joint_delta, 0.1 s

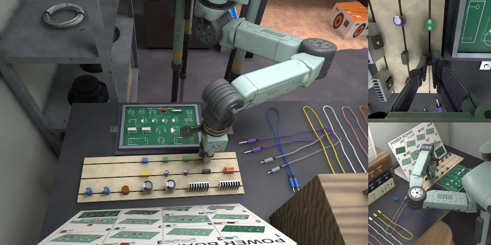R joints -64 100 79 111 76 96 26, 674 55 38, 0 0 -100, -97 -25 0, 8. Torso joints 567. Base. Camera 1051 11 694, -59 -5 -81, -18 98 6

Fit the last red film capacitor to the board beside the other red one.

R500504495498495503501492 B500500500
